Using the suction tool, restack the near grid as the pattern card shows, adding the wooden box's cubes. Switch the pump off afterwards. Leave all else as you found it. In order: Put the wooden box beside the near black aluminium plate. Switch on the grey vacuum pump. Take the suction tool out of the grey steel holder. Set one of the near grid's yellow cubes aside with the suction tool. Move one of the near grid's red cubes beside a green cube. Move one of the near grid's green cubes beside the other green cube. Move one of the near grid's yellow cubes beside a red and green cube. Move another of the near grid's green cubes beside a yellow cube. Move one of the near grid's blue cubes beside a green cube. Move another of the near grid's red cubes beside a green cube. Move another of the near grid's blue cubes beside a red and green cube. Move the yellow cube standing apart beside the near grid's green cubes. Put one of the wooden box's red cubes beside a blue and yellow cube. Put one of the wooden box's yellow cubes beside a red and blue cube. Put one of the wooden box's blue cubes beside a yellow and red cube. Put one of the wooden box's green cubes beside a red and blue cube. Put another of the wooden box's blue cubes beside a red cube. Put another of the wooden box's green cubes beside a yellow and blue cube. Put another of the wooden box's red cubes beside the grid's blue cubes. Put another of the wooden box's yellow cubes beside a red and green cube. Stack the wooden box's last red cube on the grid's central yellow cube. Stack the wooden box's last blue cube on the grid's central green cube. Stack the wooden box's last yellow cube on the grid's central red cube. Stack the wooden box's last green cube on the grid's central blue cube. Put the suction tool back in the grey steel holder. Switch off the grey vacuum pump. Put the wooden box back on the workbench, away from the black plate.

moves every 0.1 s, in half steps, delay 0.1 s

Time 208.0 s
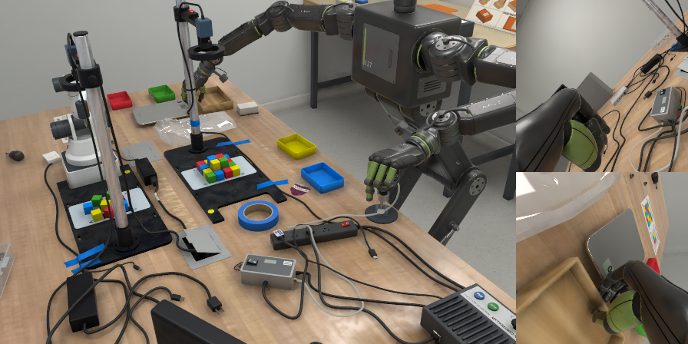C531 R432708744493589545414518452017t515531624i521563625m504562625r488563621l472565610e520625735 L555660486459583461579553530000t521456580i517452625m506456574r490460566l478461560e667612514

R501470502m500517500
R502446504m500510500r500510500l500509499
R506430506i500503500m500501500
R513422520m500497500
R521422539500498500500l500501500
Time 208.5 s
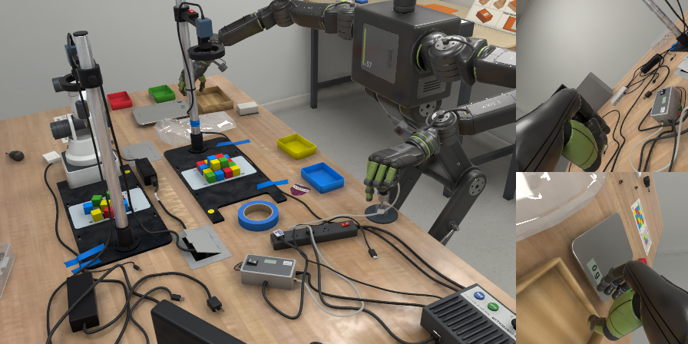C531 R432694746493589545414518452040t515520624i521574625m504576625r488575621l473576609e526621740 L555660486459583461579553530000t521456580i517452625m506456574r490460566l478461560e667612514

R528424551
R531428553500500500500
R529434553
R525442546
R519456535
